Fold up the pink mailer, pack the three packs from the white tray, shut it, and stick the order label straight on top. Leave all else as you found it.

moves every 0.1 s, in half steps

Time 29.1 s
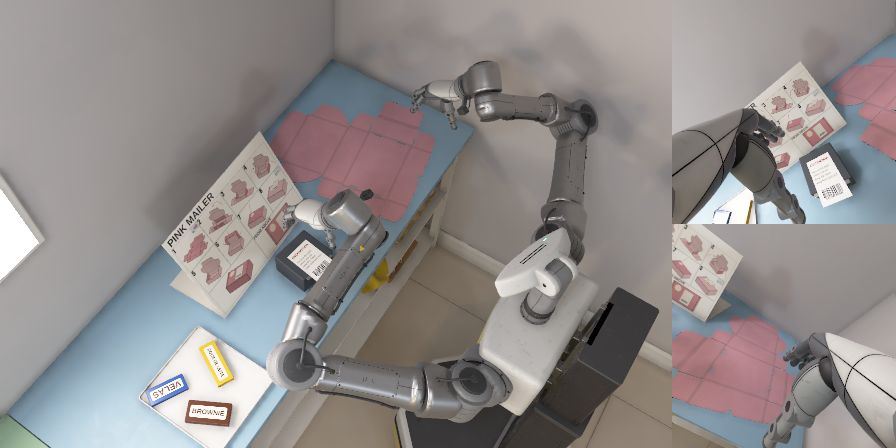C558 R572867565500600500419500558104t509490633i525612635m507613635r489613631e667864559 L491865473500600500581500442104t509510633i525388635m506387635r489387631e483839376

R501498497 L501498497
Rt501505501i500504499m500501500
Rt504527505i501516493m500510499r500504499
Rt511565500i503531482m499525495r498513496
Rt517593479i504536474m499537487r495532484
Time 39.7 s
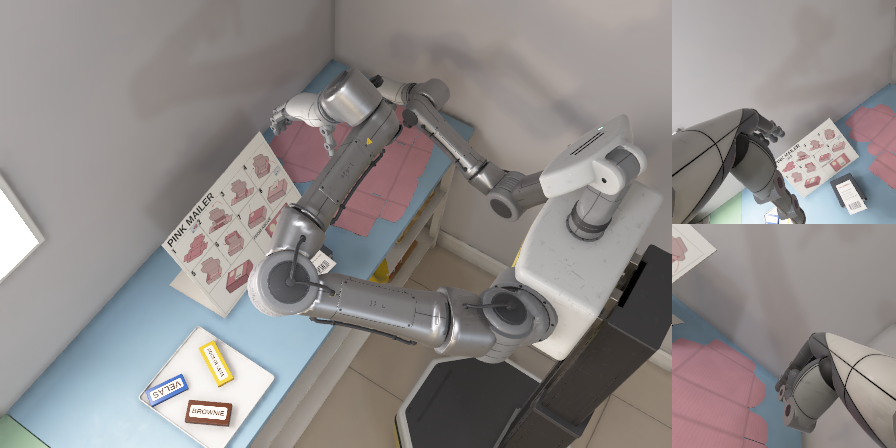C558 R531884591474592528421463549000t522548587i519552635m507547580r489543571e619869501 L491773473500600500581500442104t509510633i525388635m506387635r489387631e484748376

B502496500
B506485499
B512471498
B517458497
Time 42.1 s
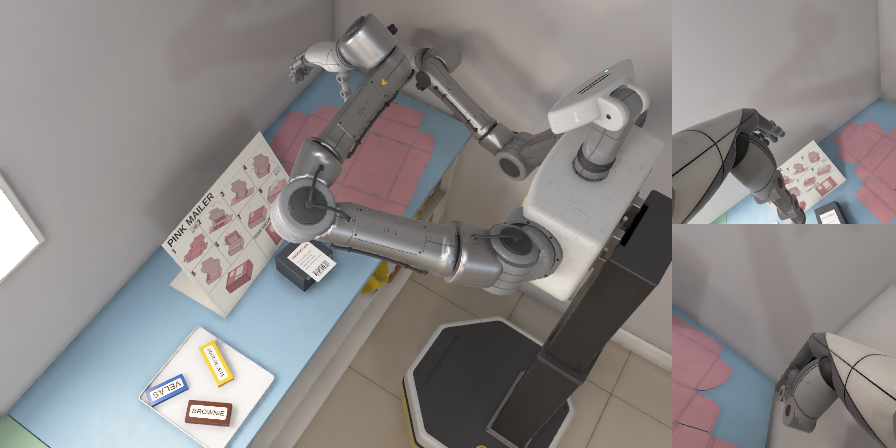C558 R543884624475592529422463551000t522548587i519552635m507547580r489543571e629869533 L498778511499600500580501440104t509510633i525388635m506387635r489387631e490753414

L473588565505498508500e488608565
L476610573507496510500e494634571
Re495498503 L481628574508494512500e505658573
L493644569509494511500e520676568
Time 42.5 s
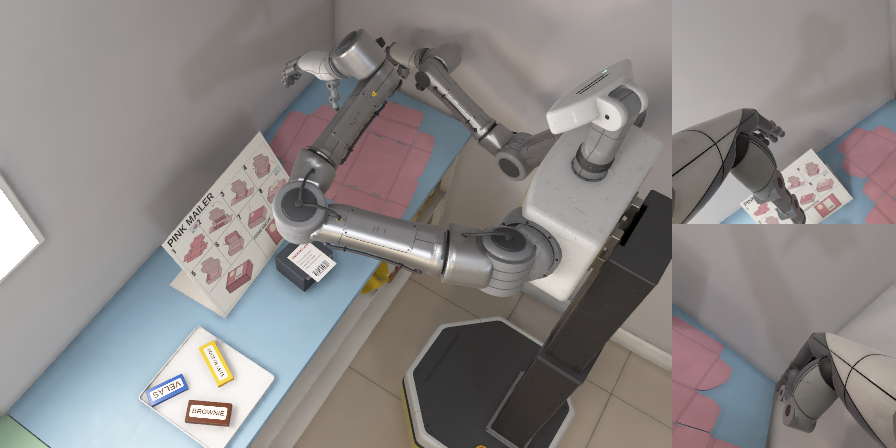C558 R543884624475592529422463551000t522548587i519552635m507547580r489543571e628870533 L492799526492600503581508443104t509510633i525388635m506387635r489387631e489778428

L505654559509490511500e540690562
L518658546508488509500e559690554
L530650531508486509500e575682542
L538638518507484507500e586666530
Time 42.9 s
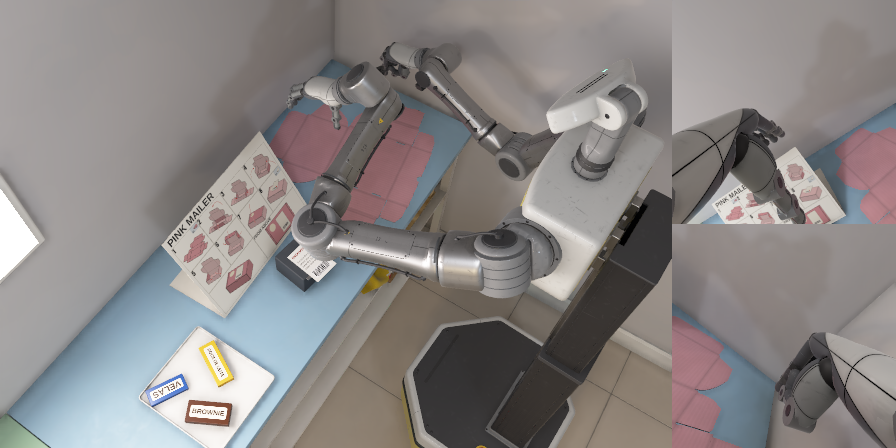C558 R543884624475592529422463551000t522548587i519552635m507547580r489543571e628870533 L494831537487599508585515450104t509510633i525388635m506387635r489387631e499816439

L543624508504484507500e592646521
L545602499504486507500e591618515
L542578494503486505500e578590509
L533554493501490504500e559562507
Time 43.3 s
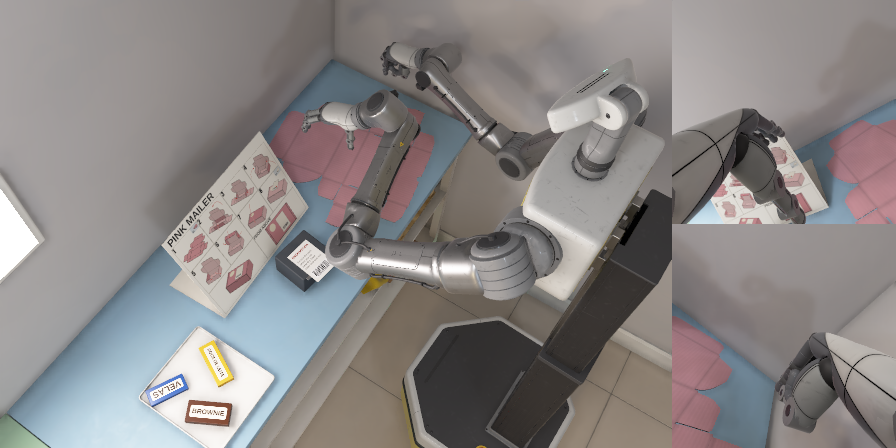C558 R543884624475592529422463551000t522548587i519552635m507547580r489543571e628869533 L502852538482598509589520459104t509510633i525388635m506387635r489387631e517841442

L520532494499494503500e537536505
L507512496
hold
L499500496
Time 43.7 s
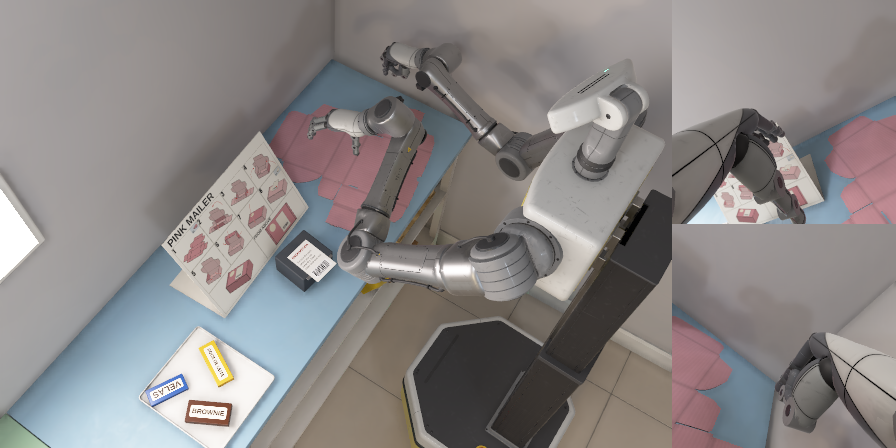C558 R543884625475592529422463551000t522548587i519552635m507547580r489543571e628870533 L505857537481598508590521462104t509510633i525388635m506387635r489387631e522846443

hold
hold
hold
L502496496
L501494494
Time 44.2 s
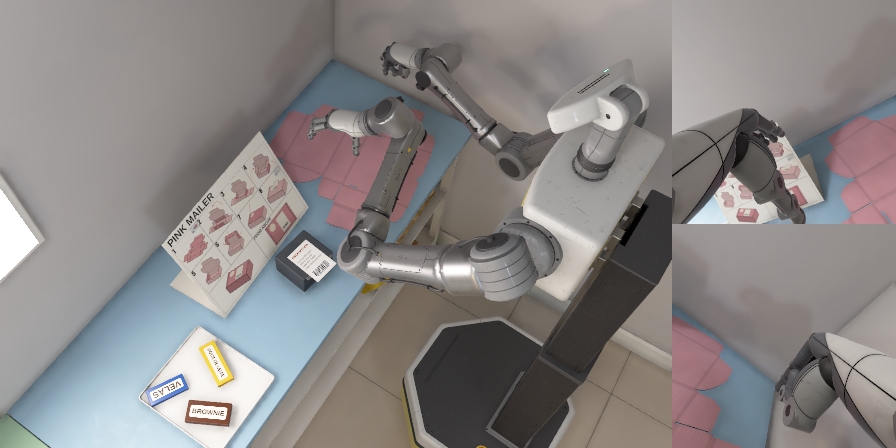C558 R543884625475592529422463551000t522548587i519552635m507547580r489543571e628870533 L505857537481598508590521462104t509510633i525388635m506387635r489387631e522846443

hold
hold
hold
R489538517e510490527 L505536490497500492500t500497501i500503501m500503500r500503500
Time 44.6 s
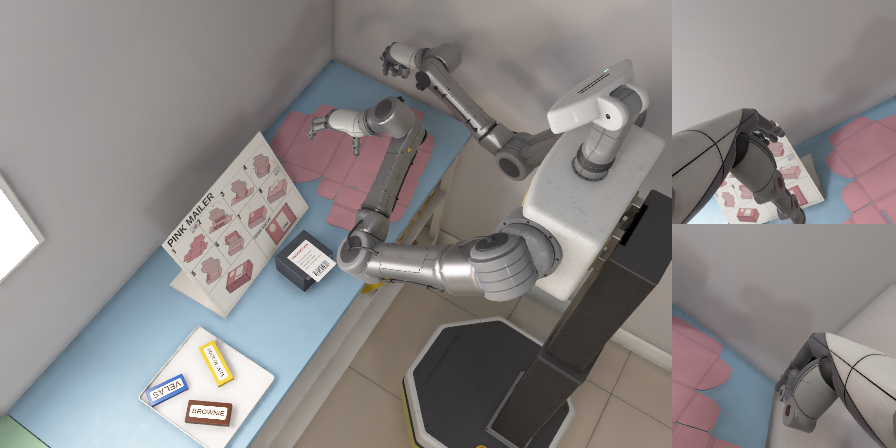C558 R542885625474592529422463551000t522548587i519552635m507547580r489543571e628870533 L505857537481598508590520462104t509510633i525388635m506387635r489387631e522846443

R479580533e505484537 L509576480495500484500t501494501i500506501m500507500r500507500
R479606533e499484534 L509596477492500481500t501491500i500509500m500510500r500509500
R480608520e493486526 L509594477491500479500t502490500i500510500m500510500r500510500
R485610510 L508592476492500481500t501491499i500509499m500505500r500505500
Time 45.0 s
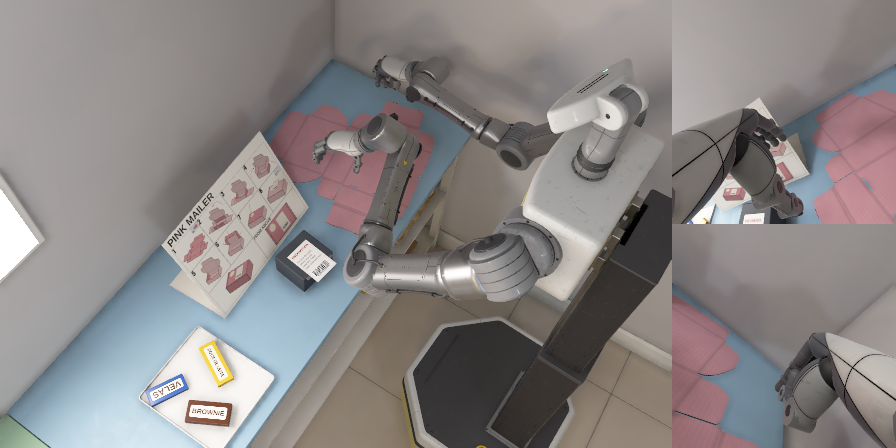C558 R538907631475593528422463551000t522548587i519552635m507547580r489543571e629867540 L507877533495600502592505461083t511499634i525399636m506399635r489398631e526853437

R489602505 L508592476494500483500t501497500i500503500m500505500r500505500
R494566499 L506594480495500484500t500499500m500501500r500504500
L502596484496500486500t500493500i500503500m500504500e516516485
L496596491496500491500t500498500i500501500m500501500r500501500e512512490
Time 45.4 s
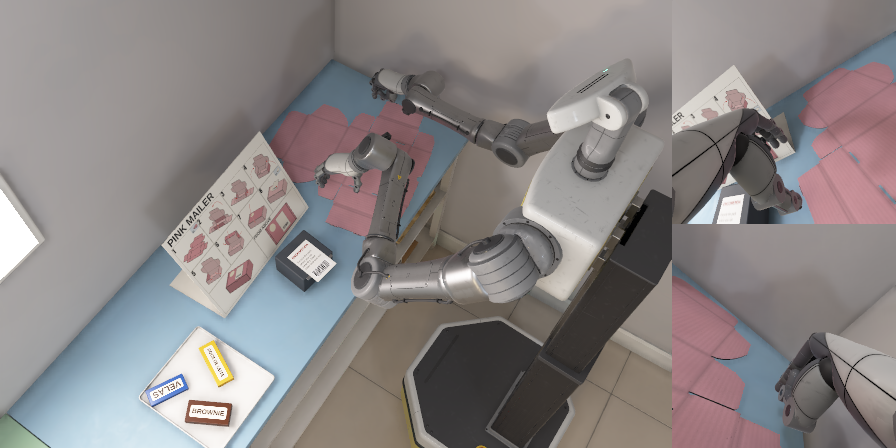C558 R537918632475592529422463551000t522548587i519552635m507547580r489543571e626865541 L508897529506600497592493461074t511493634i525403636m506402635r489402631e530858432

L492594495498500494500t500496500i500501500m500502500e512510497
L488594500t500502500e516510502
L485588503t500502500e514508507
L489554502
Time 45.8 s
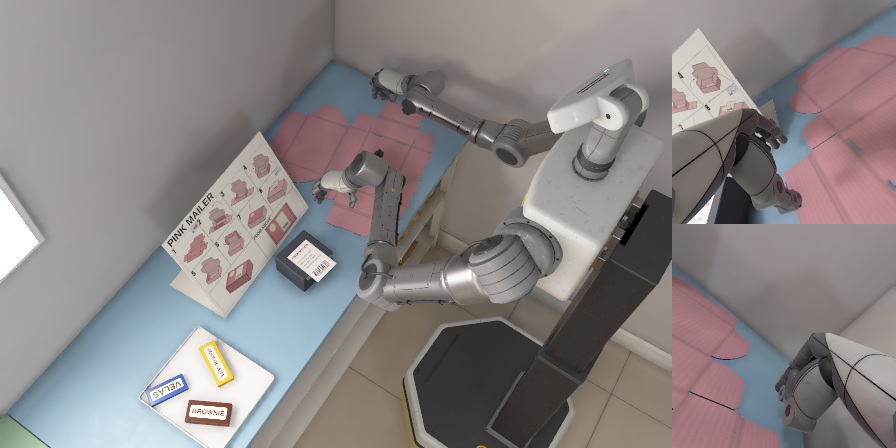C558 R537918632475592529422463551000t522548587i519552635m507547580r489543571e626865541 L506916530508600496592491461074t511494634i525403636m506403635r489402631e533860432

L497518499
hold
hold
R504520495 L507520496500498500500
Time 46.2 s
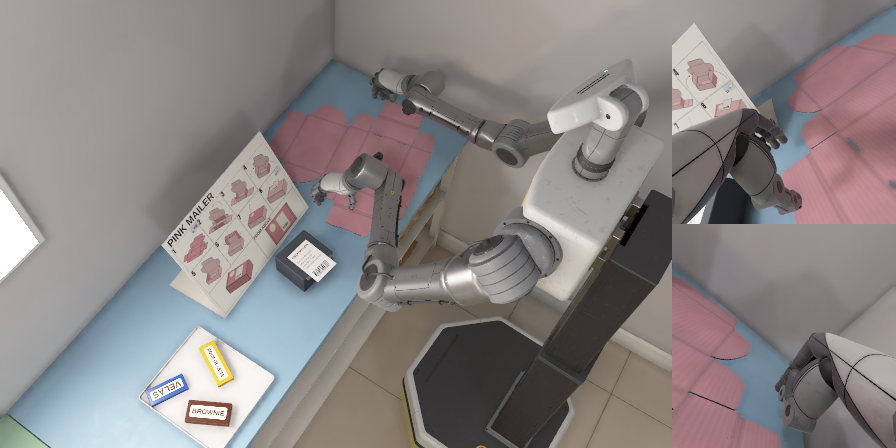C558 R537919632474592529422463551000t522548587i519552635m507547580r489543571e626865540 L506917530508600497592492461075t511494634i525403636m506403635r489402631e533861432

R507542493500498500500 L513542494
R508550490 L514550496500498500500
R507540493 L512542497
R504528495 L508530497
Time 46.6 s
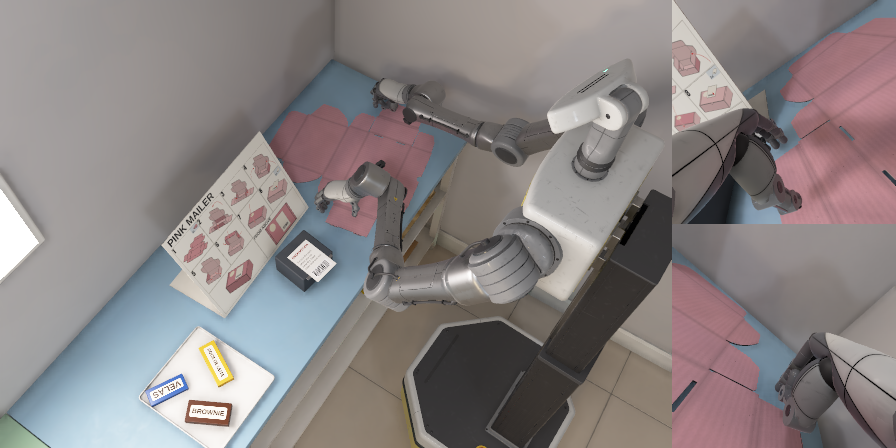C558 R538929630474592528422463550000t522548587i519552635m507547580r489543571e625865541 L508927529508600496592491462075t511494634i525403636m506403635r489402631e537863433

R502518496 L502520496
R501514497 L501516497
R501514497 L501514497
L501510497
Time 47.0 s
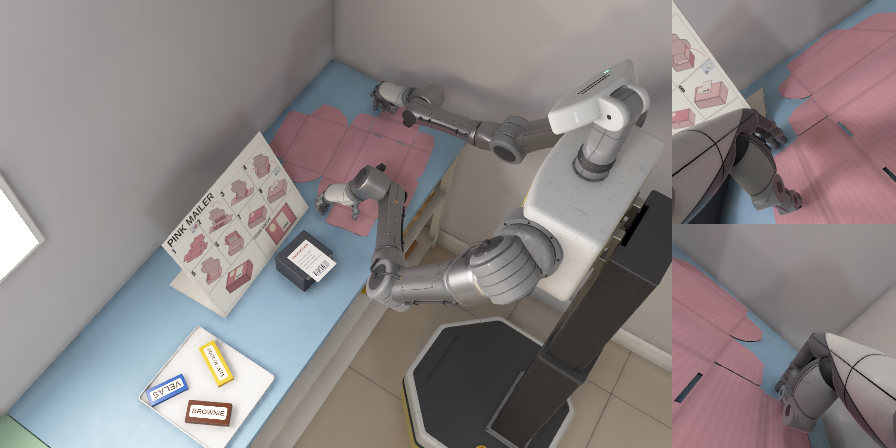C558 R538931630474592529422462550000t522548587i519551634m507547580r489543571e624863542 L508930529507600497592492462075t511494634i525403636m506404635r489402631e539863434

R502508496
L501508497
hold
R501508494
R498506482
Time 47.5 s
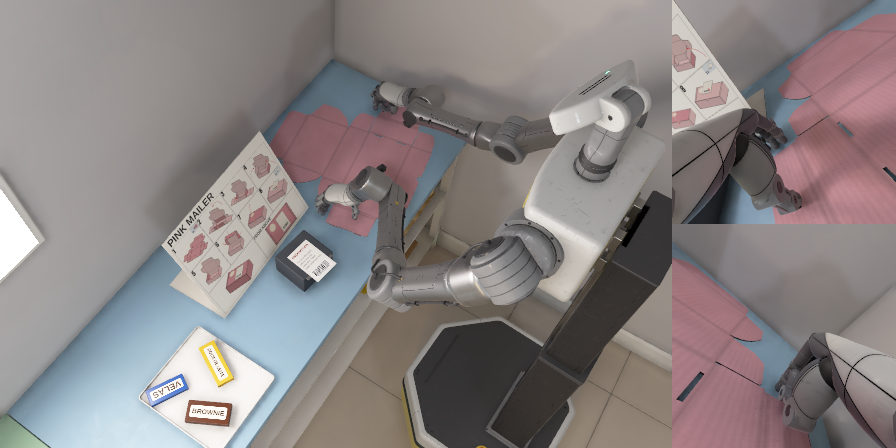C558 R538931630474592529422462550000t522548587i518552635m507547580r489543571e624863542 L508930529507600498592493462074t511494634i525404635m506404635r489402631e539863434

R495502470 L502508496
R500502467 L506504491m501499501
R512502471 L512502485498502497500
R526502466500504500500 L517502472498504497500e494504476
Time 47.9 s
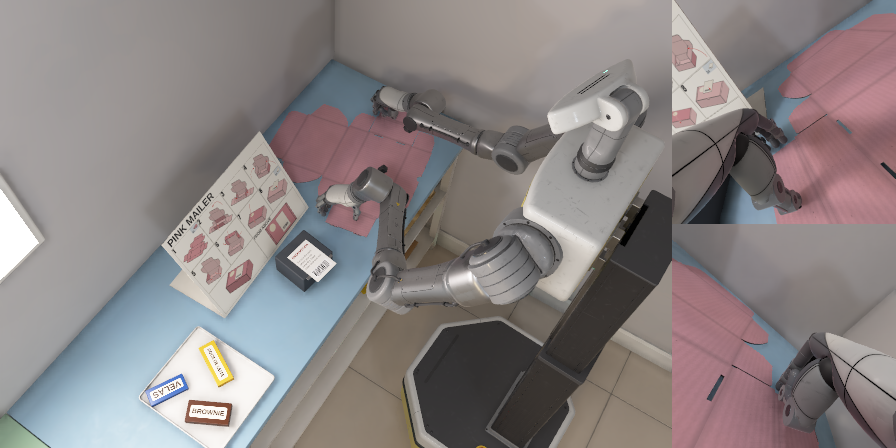C558 R539931625474592529422462550000t522548587i518554635m507547580r489543571e626867537 L510930528506600497592493461076t511494634i525403636m507401635r489402631e539864432

R537500457500506500500i501496499 L521502462498506497500
R540500452500506500500 L520502458
R538502452500506500500i501496499 L517502460501506497500m499503501
R536502453499506498500i500496499 L516502463501506497500
